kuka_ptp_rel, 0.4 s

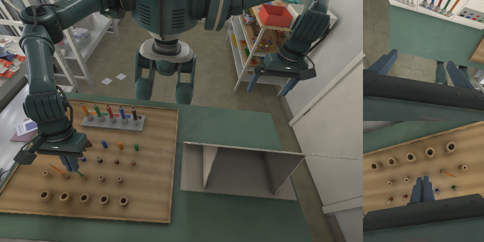R joints 89 21 -98 51 -94 69 -148, 674 -190 913, 29 0 -96, 1 -100 1, 3. L joints -18 117 18 107 114 -81 24, 393 396 1043, 0 0 -100, 0 -100 0, 110. Torso joints 380. Base. Camera 842 98 1420, -60 3 -80, -7 99 9

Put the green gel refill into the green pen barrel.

R: PTP_REL {A1 2.32, A2 0.54, A3 0.68, A4 1.07, A5 0.66, A6 2.48, A7 0.07}
R: GRIP(0.4)
